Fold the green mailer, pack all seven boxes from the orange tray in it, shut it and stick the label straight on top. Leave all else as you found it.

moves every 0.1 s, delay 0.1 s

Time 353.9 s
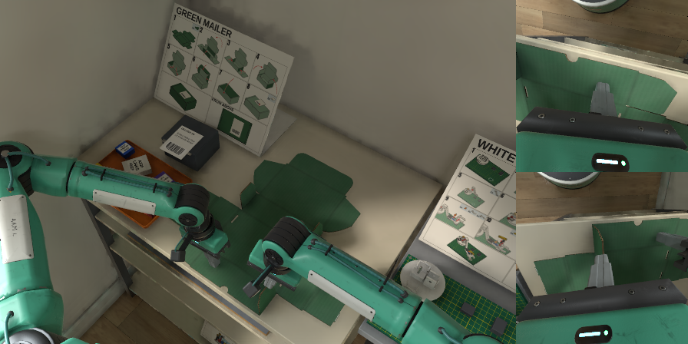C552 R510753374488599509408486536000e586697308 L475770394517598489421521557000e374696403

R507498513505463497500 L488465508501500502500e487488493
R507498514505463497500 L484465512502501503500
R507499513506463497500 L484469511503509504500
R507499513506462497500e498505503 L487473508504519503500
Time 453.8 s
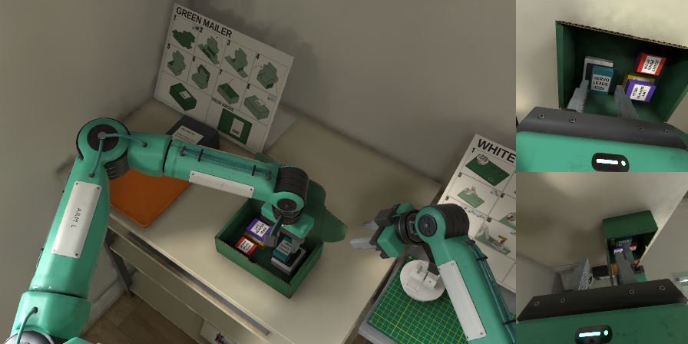C552 R558735391449579536442500419044e603714283 L515750399502600500421501561045e421681407

R499499500 L449477526497521492500e433509504
L444488531496523490500e429518501
L443493532496524490500e428520495
L444493531497526490500e433520490
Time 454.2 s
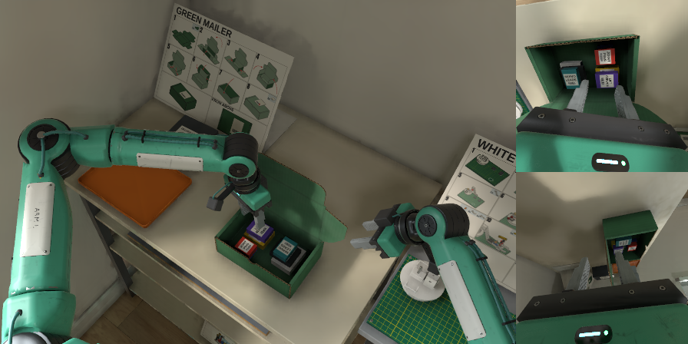C552 R557735391450579536442500419044e603714283 L492743411515599493446514583045e391686407

L450491530498528487500
L459490529500531484500
L469491528502534481500
R500500499 L479490525503535480500
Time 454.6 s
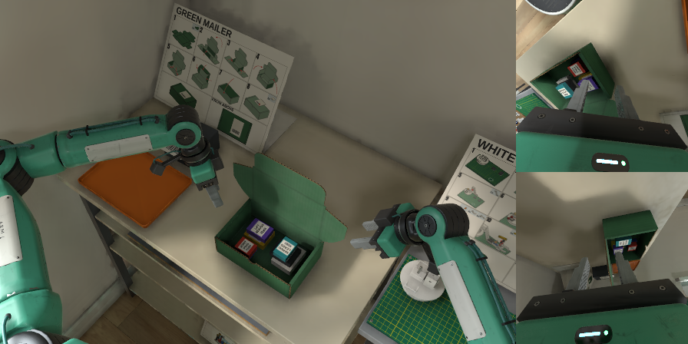C552 R557735391450579536442500419044e603714283 L474739424532593482492521597045e369695401

L487489525504534479500
L494489526504533479500e499508500
L509491531505531480500
L530492537506526482500
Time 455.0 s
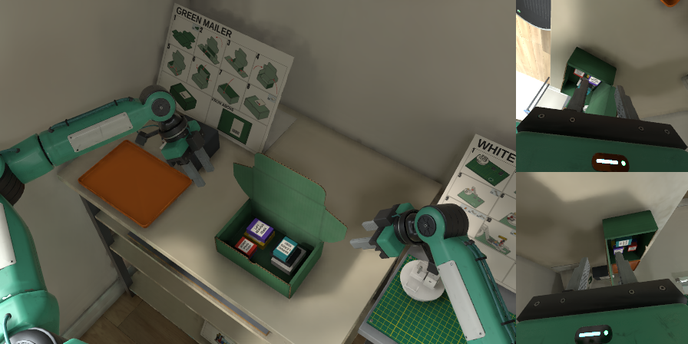C552 R557735391450579536442500419044e603714283 L471735436547582468543510590045e368700401

R496498501 L538495527506518488500
R488498504 L529496504504508495500
R481496505 L519495487
R478494506 L515494482e507496502
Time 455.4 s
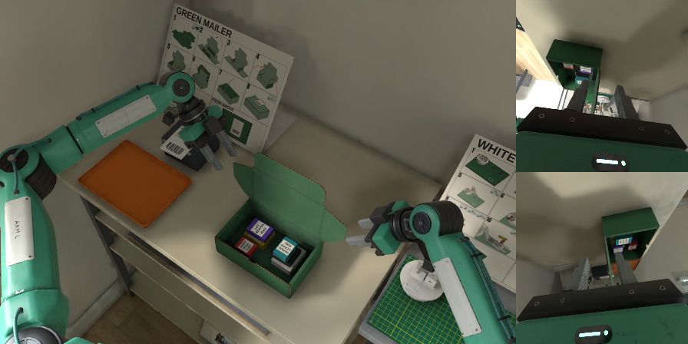C552 R553735393450579536442500419044e602714286 L483733441551579465558500582045e380701406

R483496505500499500500 L512496485e506497502
L507498492500500500500e504499501
Le504499501
hold
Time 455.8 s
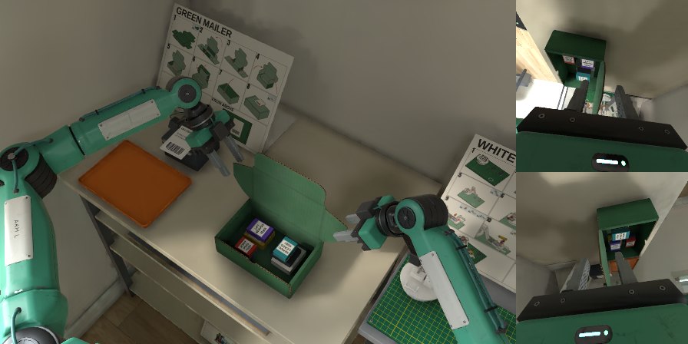C552 R549734395449579535443499418044e600713289 L487733438551579465558500582045e381700406

hold
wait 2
R500499499
L501499498
hold
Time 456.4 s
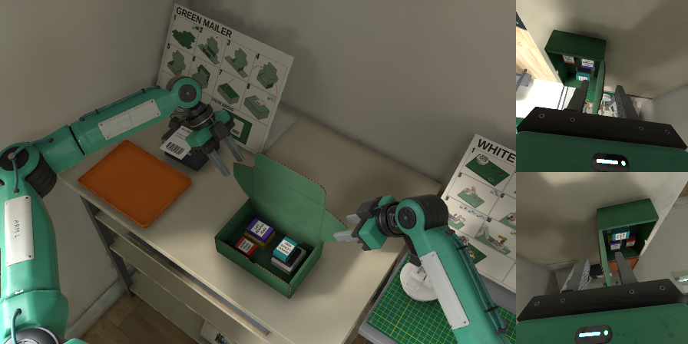C552 R549734395449579535443500418044e600713289 L487732438551579465558500582045e381699406

hold
hold
R500500499501500500463 L502498497500500500462
R500502499501501500500 L503498496
R500503499500501500500 L504498495
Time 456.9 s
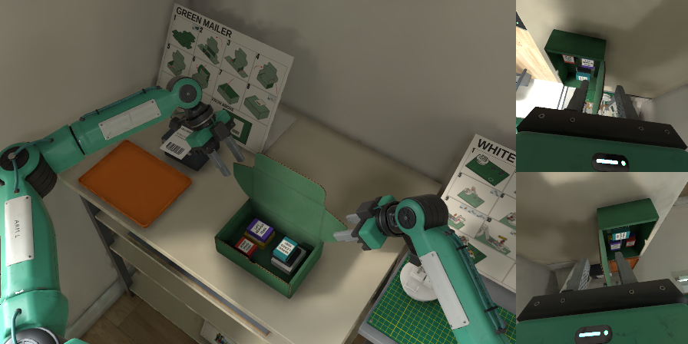C552 R548734395449579536442500418034e601714288 L487732437551578465557500582028e381699406

R499502498500502500500 L504498495500499500500
R498501497500511500500 L502498495500490500500
R496500495500522500500e507491488 L498498494500479500500
R492498491500531500500 L495498490501469500500
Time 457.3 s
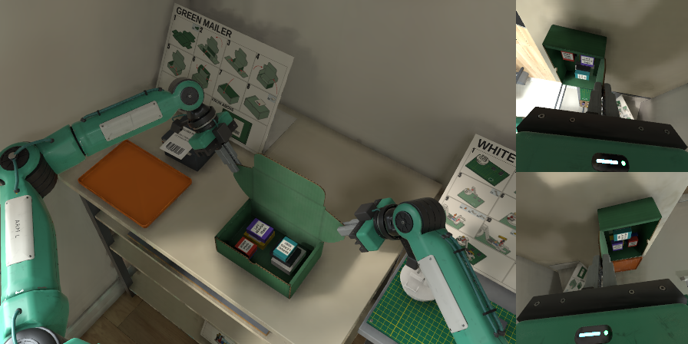C552 R548735395454579541433500425004e602713285 L488732436554578470549500587004e377699404

R489498489500536500500 L494498486501463500500
R486499490500539500500 L496498483500461500500
R485499492500540501500 L499498482500460500500
R484500495500540501500 L502498483500461500500e493488495
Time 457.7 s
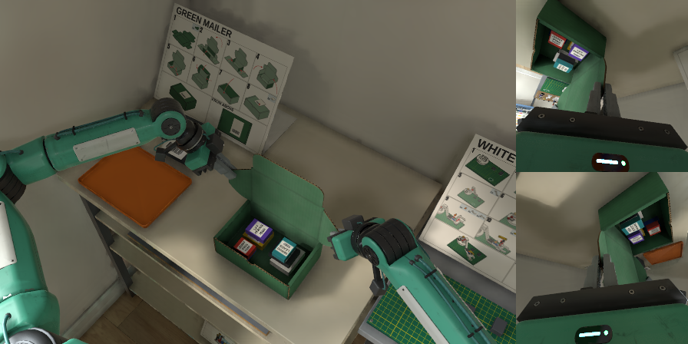C552 R543735391482579559405501470006e604705283 L486732430561579502497500600005e364697398

R484500497499539501500 L504498483500461499500e503487500
R484500500499539501500 L506498483500461499500e516486506
R484501502500540500500 L508498484500460500500e529485512
R485501505500541500500 L510498486500460500500e543481515
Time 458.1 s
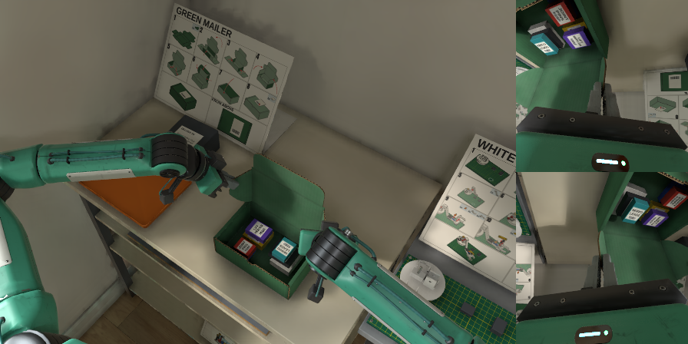C552 R537735390516579559404500527005e594699298 L488732424551579535443500582004e369691400

R486501506499539500500 L512498487501461500500
R491500503499526500500 L508499492501474500500
R496500500 L504499496
L500498498500498501500
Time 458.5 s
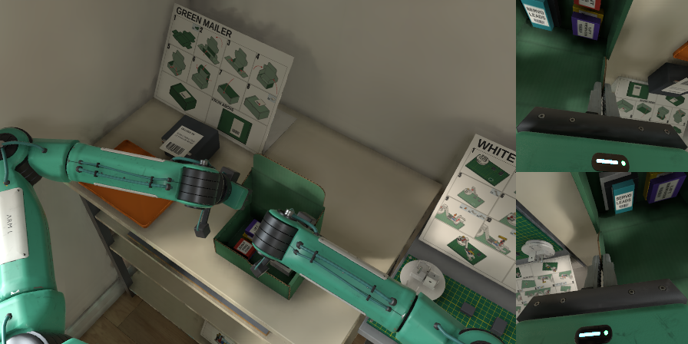C552 R532735392541579546425500566005e583697311 L491732420531578554413501550004e382686404

hold
hold
R498500493500491500523 L496499495500510500524
R497500487500480500500 L490499492500520500500
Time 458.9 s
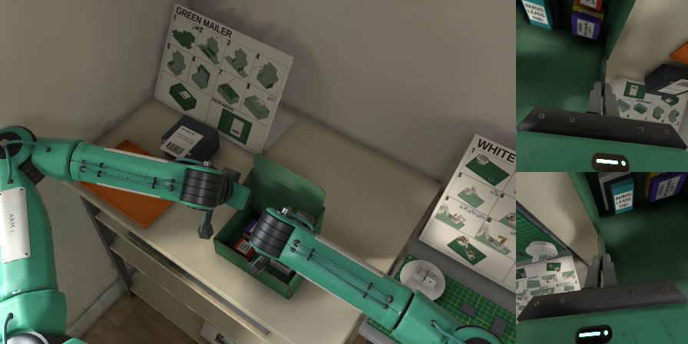C552 R531735392540579547424500565005e584697310 L491732420531579553414500551004e380687404

R502498478500470500500 L480499493500530500500
R508498474501464500500e540510450 L474499497499536500500
R515499478501462500500e539511444 L476499506499538500500
R521499485500463500500e532511446 L481499515500537500500
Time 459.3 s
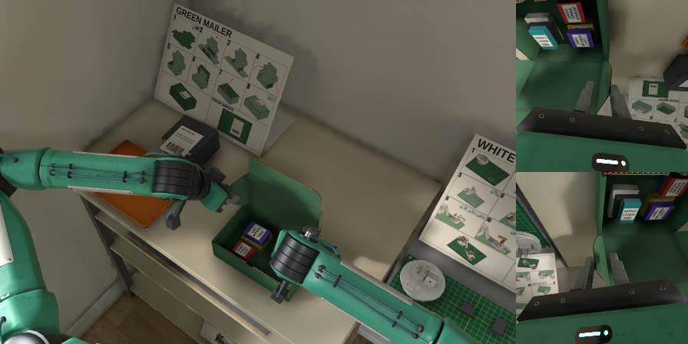C552 R533735383516578560403501525028e599701291 L482732418552579534445500584028e359694395

R525500493499464500500e525507452 L488501521500536501500e488509493
R527499502500464501500e517505462 L494500525500536500500e504507503
R527498507500464501500 L499499527500537500500e517510512
R524498513501463500500 L507500524500538500500
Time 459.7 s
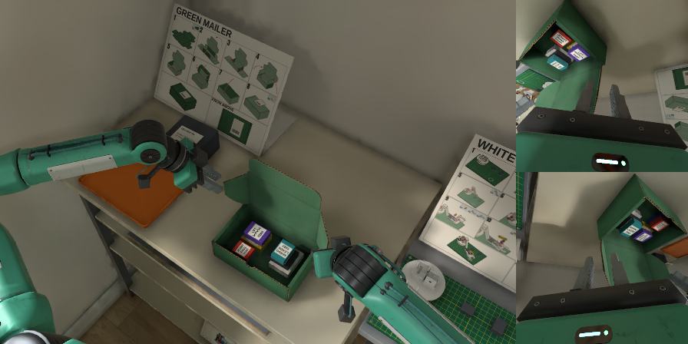C552 R543735382483579559404500472028e607703275 L478732428561579503495500600028e358699395

R518498519501462500500 L514500520500538500500
R506497522502464501500 L521497510500536498500
R492495523503468502500 L525495498499532496500
R482496519503479502500 L526495488499521497500e538499514
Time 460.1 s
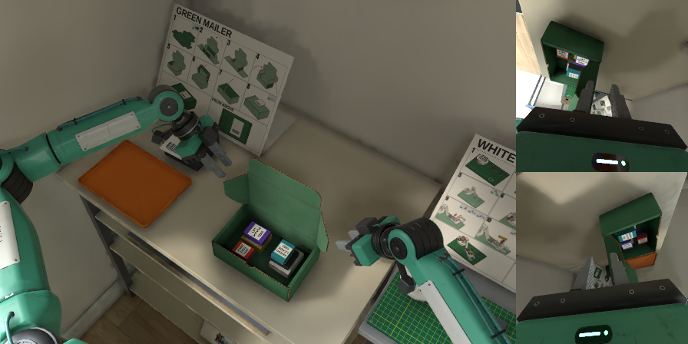C552 R549735391454578542432499427028e603710284 L484732435556578470547500588028e376700404

R477497516502491501500 L524497483e524498508
R476498514 L522497481e514498504
R477498513501501499500 L520499481501500500500e512497503
R481503505505501496500 L512502482505500496500e500500500
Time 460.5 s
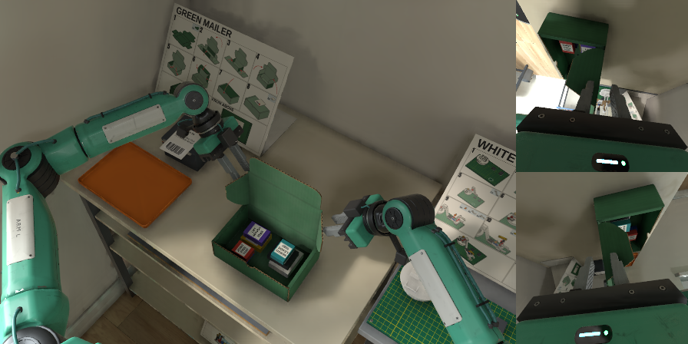C552 R539734398447577537442500418028e598710293 L494731429552576463558500581028e383699407

R486507494511501492500 L501506482510500492500
R489508486515501490500 L492508484514499489500
R490507485515500490500e510500482 L491508485515500489500
R491510487515500489500 L492509487515500489500
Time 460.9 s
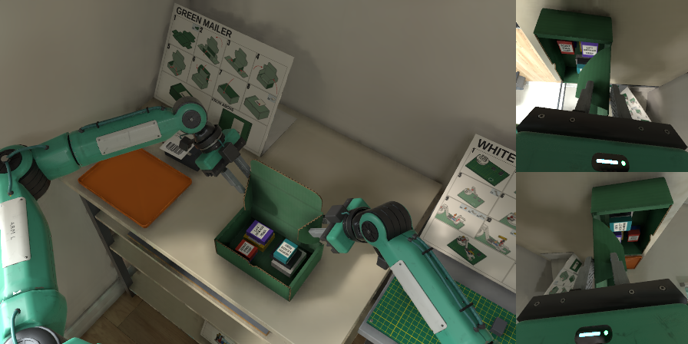C552 R534736396456575550443519420029e601711287 L494734423561575475557481580028e372701403

R492511489515500489500 L493510488514500489500
R493512489514500490500 L494511489514500489500
R494511490514500490500 L495510490514500489500
R495511491514500490500 L495510491514500490500
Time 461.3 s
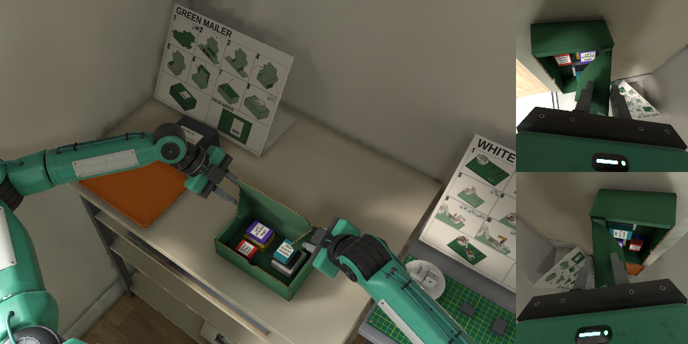C552 R530741392468569565448544427029e604712282 L491738418572568490552455573028e361705397

R495512492515500489500 L495510492515500490500
R495512493515500489500 L496510492515500489500
R496512494514500490500 L497510492514500489500
R497508496509501494500e500513497 L498506495509500493500
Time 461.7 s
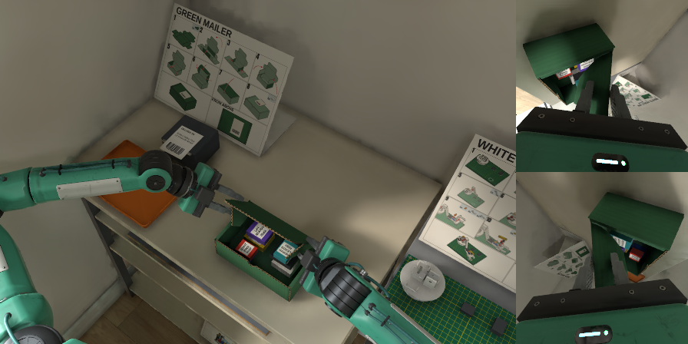C552 R528745389477557579457567439029e605720278 L489743415582557504543433561028e352708391

R499504498504501498500e499505500 L500502497504500497500
Re500501500
hold
L501500498500500500540
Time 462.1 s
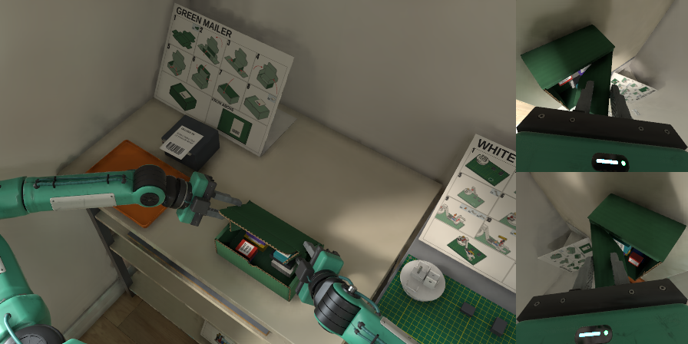C552 R528747388479553583459572444029e605721278 L489744415585553508540428556028e351709391

L500505491500500500540
L499513483499500500540
L499511486
R501500499 L499504494500500500500
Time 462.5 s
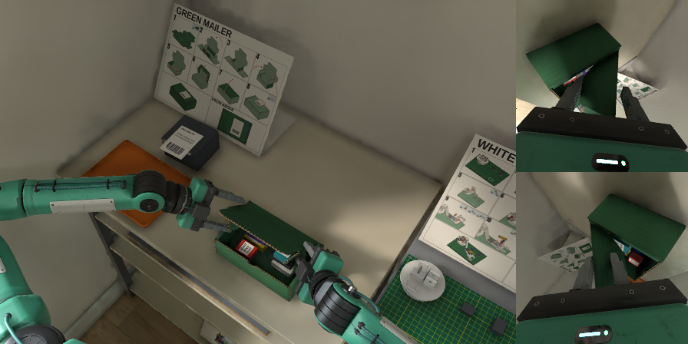C552 R528747388479553583459572444029e605721278 L488748410585553507540428557073e351710390

R508492488499501500500
R515481476498502501500
R516470476493503501500 L500500498
R511466487486505501500
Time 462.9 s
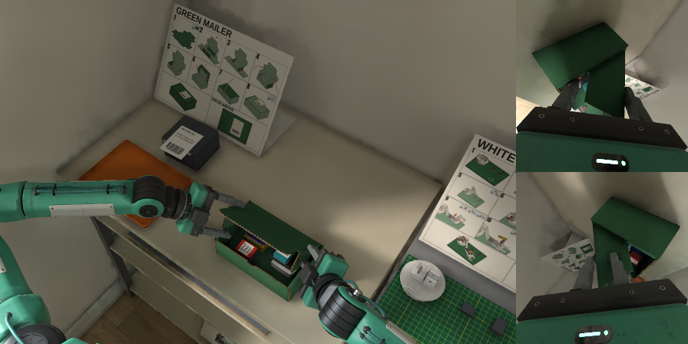C552 R532742382480554582457570443028e608715272 L488748410585553507540428557073e350710390

R507467505478508501500
R504471520472510501500
R496475524469511498500
R486478520469511495500
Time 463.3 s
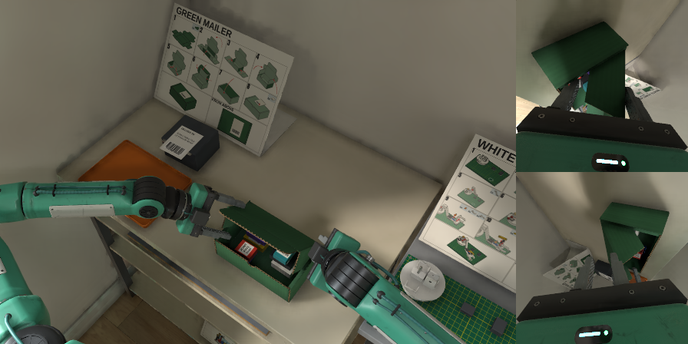C552 R534729386489578561449548429028e600694288 L488748410585553507540428557074e350710390

R476482515469510491500
R469485512470509489500
R463491512478506491500
R461498514487504494500
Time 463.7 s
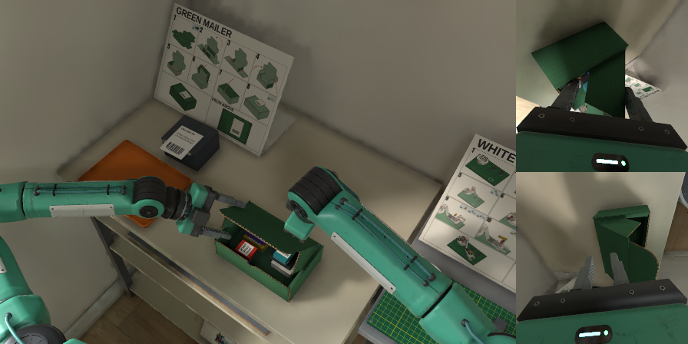C552 R523722393506597522443522421028e576680312 L488748410585553507540428557074e351710390

R473502509494502497500e467495524
R489501503
hold
hold
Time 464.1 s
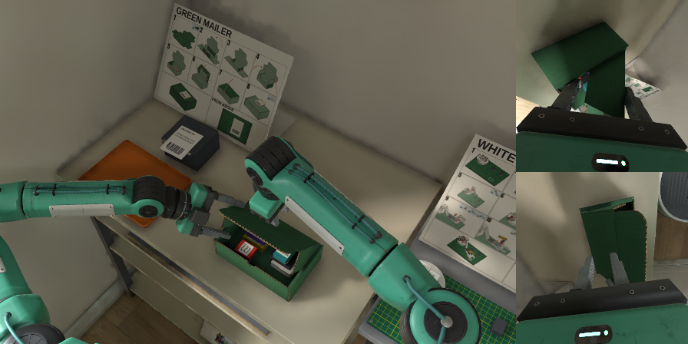C552 R514722396511598514441517421028e568678318 L488748410585553507540428557073e351710390

R500500496501499500540 L501499499500500500479
R498502493500499500540 L501498500
R498502491500499500539 L501498501500500501500
R498503490 L501497502
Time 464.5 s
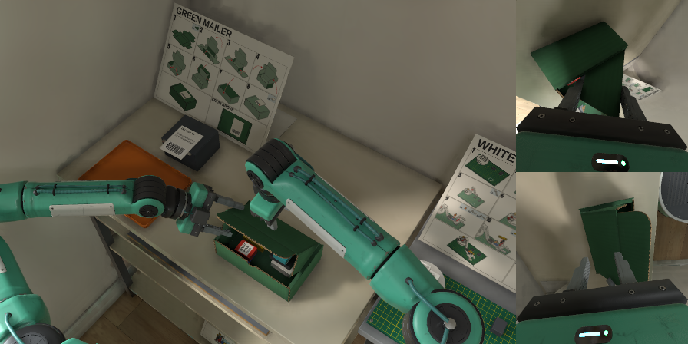C552 R513723395510598514442517420064e569679317 L488748410585553507540428557061e351710390

R497508489500499500500
R494515488 L501498500499499500500
R494519490499500501500 L501498499499499500490
R496522493498500502500
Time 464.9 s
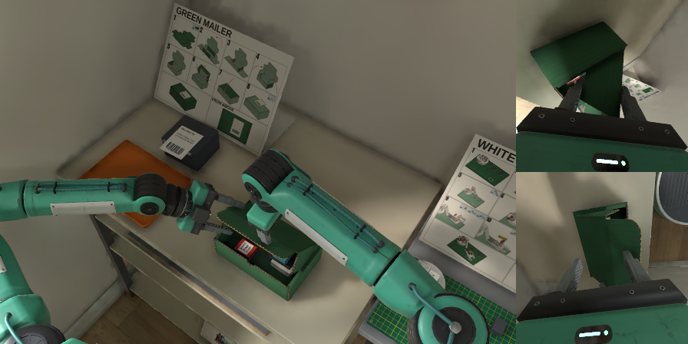C552 R512727391510598514443517420069e571681317 L489747411584553507540429557060e351710390

R499524497496500503500
R501524500493500505500e499516505
R503523503490500507500 Le502497502
R505523505488500509500
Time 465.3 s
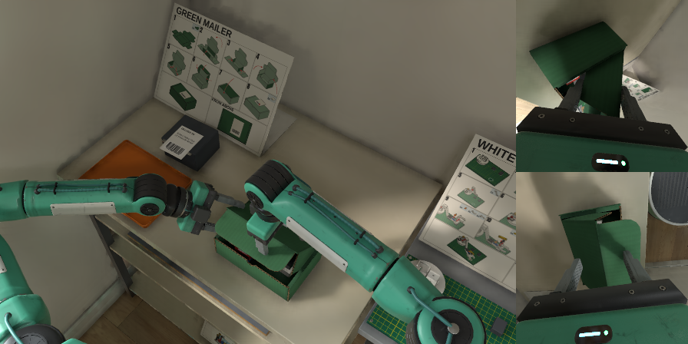C552 R511736390504600506442507419070e571687318 L489747411584553507540429557060e351709390

R506522506487500510500
R506519507487500509500
R504512505492500506500 L500499498500500501500
hold
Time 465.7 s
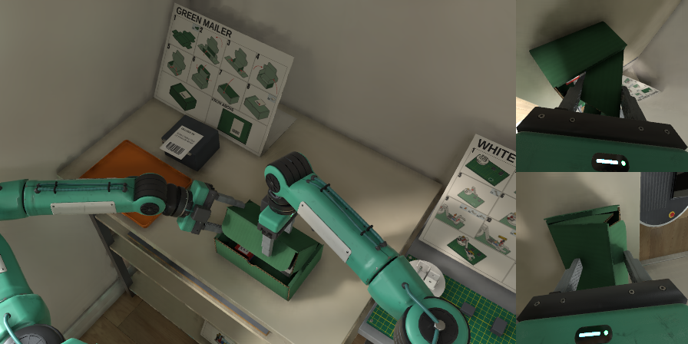C552 R513744393490599486443483420071e568696322 L489747411584553507540429558060e351709391

hold
R501502499501500500495 L500499498500500501514
hold
hold
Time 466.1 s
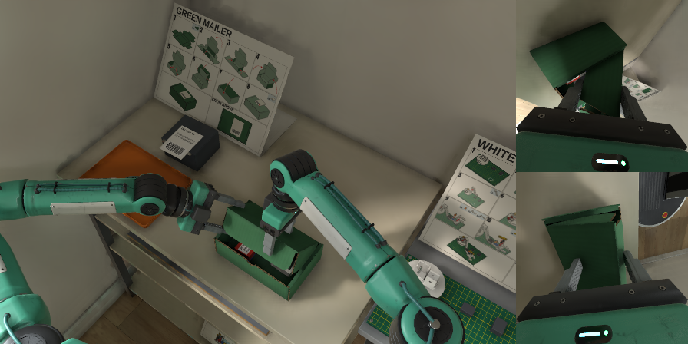C552 R513744393489598486443483420068e568696322 L489747411584554508540429558074e351709391

hold
L498498500
L489495505500501500500
L478491511
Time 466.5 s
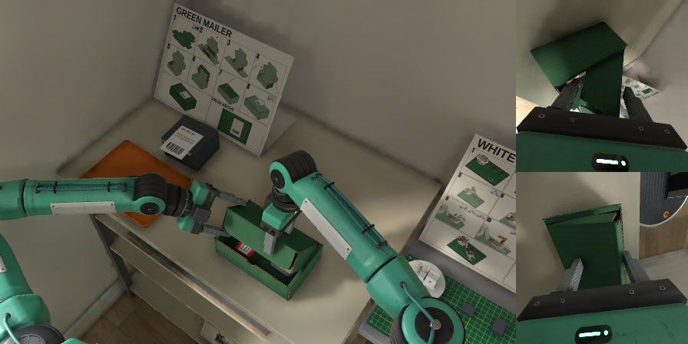C552 R513744393490599487443483420068e568696322 L488747411584554507541429558074e350709389

L472488513500501500500
R500502498500500499500 L471485511500501500500
R499508497506500495500 L472484510
R497513496512501491500 L474485509
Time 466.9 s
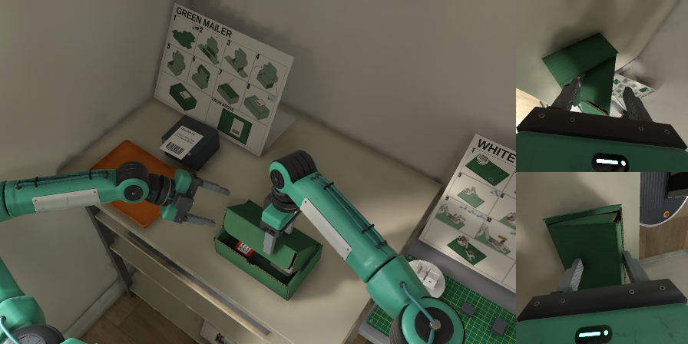C552 R513745393491599488443485420067e569696321 L476742417584554506541429557074e341708382

R497516495514501489500 L484490505
R497517495514501489500
R498517496515500489500e504494496 L501499500
R499516496514500490500e503495497
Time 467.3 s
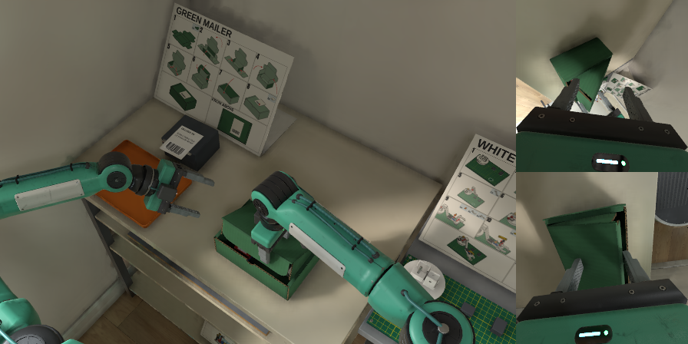C552 R512751391507599510441512420067e572693319 L470738419584554506541429557074e339707379

R500510497508500494500e501498499
R500504498e499501501
Re499502501
hold
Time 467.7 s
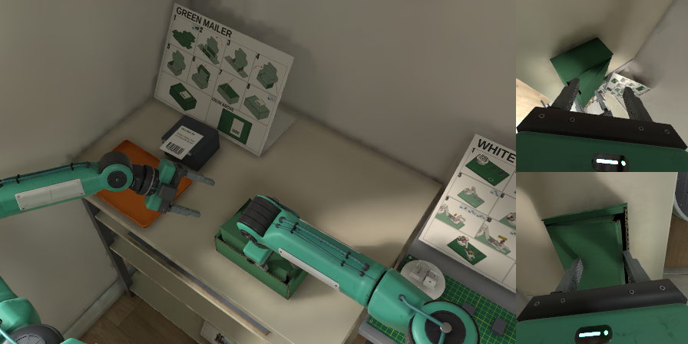C552 R511754391515597520443525422068e572692318 L470739419584554506541429557074e339707379

R500501498499500501514
R498503495496500503500
R496505492492500506500
R496504493489500508500
